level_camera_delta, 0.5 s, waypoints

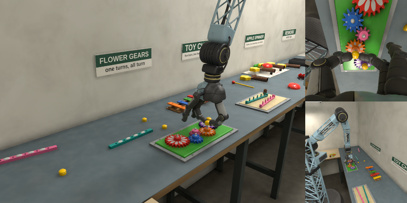R 217 422 931, -2 100 3, -66 -3 75, 14, tips 0 -22 158, 30 95 176, 0 16 160, -30 94 176. Base. Camera 478, 0 33 94, 100 0 0

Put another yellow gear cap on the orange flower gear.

R500510500500500500486t500513493i500501500m500479487r500500500
